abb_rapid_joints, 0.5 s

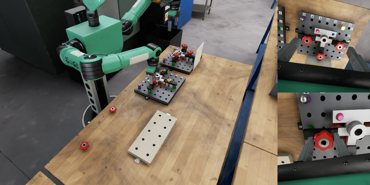R joints 105 14 -100 98 -76 82 -115, 525 35 109, 0 0 -100, -29 96 0, 44. L joints 12 114 10 117 122 -98 39, 386 453 285, 0 -1 -100, -18 98 -1, 110. Torso joints 567. Base. Camera 1070 -684 824, -50 54 -67, 75 66 -4
T_ROB_R: MoveAbsJ [105.2,13.9,-100.2,98.0,-76.2,81.6,-114.9], vmax, fine, tool0;
T_ROB_R: g_MoveTo 43.8;
T_ROB_L: MoveAbsJ [12.0,114.4,9.8,117.1,121.9,-97.5,39.1], vmax, fine, tool0;
T_ROB_L: g_MoveTo 110.0;
Set_torso [567.3];
Set_base [0.0,0.0,0.0];

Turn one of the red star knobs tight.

T_ROB_R: MoveAbsJ [107.2,13.6,-102.6,97.8,-74.4,79.6,-86.3], vmax, fine, tool0;
T_ROB_R: g_MoveTo 33.9;
T_ROB_L: MoveAbsJ [11.9,114.4,9.8,117.0,121.9,-97.5,39.1], vmax, fine, tool0;
Set_base [0.1,-0.2,0.0];
